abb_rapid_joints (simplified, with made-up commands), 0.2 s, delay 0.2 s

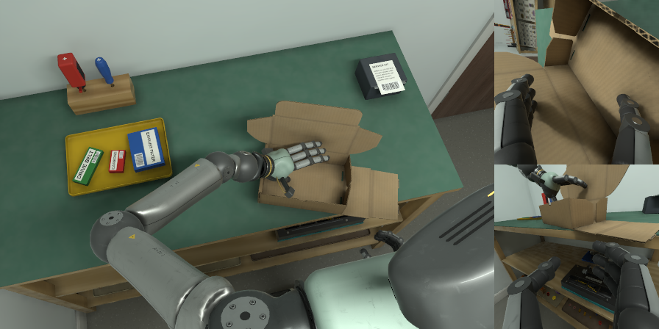R joints -41 25 -22 85 5 51 97, 257 -168 796, 87 50 -2, 50 -87 -1, 50, tips 0 -35 145, 23 33 147, 0 33 147, -23 33 147. L joints 57 40 -92 96 -25 3 51, 497 -17 896, 13 -77 -63, -11 62 -78, 126, tips 0 75 145, 23 -73 147, 0 -73 147, -23 -73 147. Torso joints 845. Base. Camera 48 245 2004, 40 -9 -91, -22 -98 0
T_ROB_R: MoveAbsJ [-41.4,25.4,-22.3,85.2,5.0,50.8,97.0], v10, fine, tool0;
T_ROB_R: g_MoveTo 50.4;
T_ROB_R: Set_thumb [0.0,-34.7,145.0];
T_ROB_R: Set_index [23.0,32.7,146.5];
T_ROB_R: Set_middle [0.0,33.4,146.9];
T_ROB_R: Set_ring [-23.0,33.0,146.5];
T_ROB_L: MoveAbsJ [56.5,40.1,-91.8,96.1,-25.2,3.0,50.9], v10, fine, tool0;
T_ROB_L: g_MoveTo 126.1;
T_ROB_L: Set_thumb [0.0,74.8,144.7];
T_ROB_L: Set_index [23.0,-73.0,146.8];
T_ROB_L: Set_middle [0.0,-73.1,146.8];
T_ROB_L: Set_ring [-23.0,-72.8,146.6];
Set_torso [845.0];
Set_base [0.0,0.0,0.0];

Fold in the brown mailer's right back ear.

T_ROB_R: MoveAbsJ [-34.3,25.2,-21.1,79.7,2.2,50.1,99.3], v200, fine, tool0;
T_ROB_R: g_MoveTo 50.6;
T_ROB_R: Set_thumb [0.0,-35.2,145.0];
T_ROB_R: Set_index [23.0,32.7,147.0];
T_ROB_R: Set_middle [0.0,33.3,147.0];
T_ROB_R: Set_ring [-23.0,32.9,147.0];
T_ROB_L: MoveAbsJ [55.8,40.0,-92.0,95.2,-24.3,3.9,49.9], v30, fine, tool0;
T_ROB_L: g_MoveTo 126.0;
T_ROB_L: Set_thumb [0.0,84.8,140.2];
T_ROB_L: Set_index [23.0,-73.9,146.8];
T_ROB_L: Set_middle [0.0,-72.5,146.8];
T_ROB_L: Set_ring [-23.0,-72.1,146.6];
